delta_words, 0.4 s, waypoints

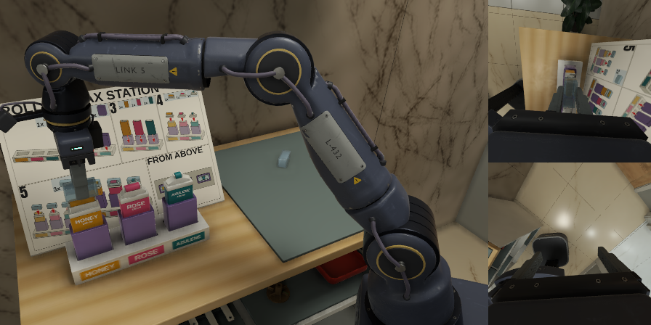R 849 338 690, 0 100 0, 96 0 -29, 110. L -270 413 553, -5 100 -2, -48 0 88, 23. Base. Camera 595, 2 54 84, 100 -3 0

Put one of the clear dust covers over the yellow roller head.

R right 1 tipaway 0 L down 8 tipnear 2 tipleft 3 close 23 B500500499
